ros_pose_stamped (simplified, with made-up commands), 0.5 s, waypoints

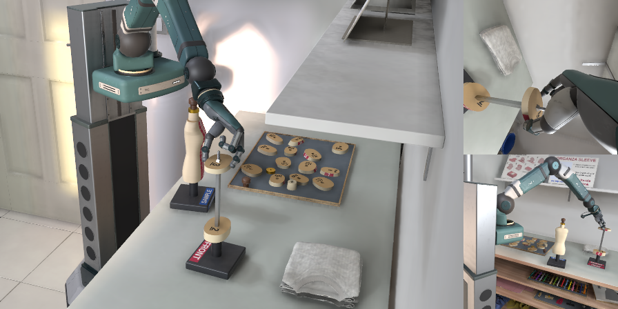R 727 -286 290, 20 -60 -78, 95 30 2, 38, tips 16 10 124, 15 82 125, 6 44 68. Base. Camera 1542 -1178 861, -60 68 -42, 74 67 3
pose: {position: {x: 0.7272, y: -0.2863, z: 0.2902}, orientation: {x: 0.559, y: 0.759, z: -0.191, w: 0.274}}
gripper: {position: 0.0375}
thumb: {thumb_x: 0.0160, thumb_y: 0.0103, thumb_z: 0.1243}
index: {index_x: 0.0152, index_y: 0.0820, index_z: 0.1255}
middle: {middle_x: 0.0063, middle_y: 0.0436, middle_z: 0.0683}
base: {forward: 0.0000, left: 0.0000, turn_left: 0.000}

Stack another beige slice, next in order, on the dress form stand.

pose: {position: {x: 0.7270, y: -0.2865, z: 0.1811}, orientation: {x: 0.559, y: 0.759, z: -0.190, w: 0.274}}
gripper: {position: 0.0224}
thumb: {thumb_x: 0.0163, thumb_y: 0.0143, thumb_z: 0.1243}
index: {index_x: 0.0160, index_y: 0.0782, index_z: 0.1254}
middle: {middle_x: 0.0062, middle_y: 0.0437, middle_z: 0.0691}
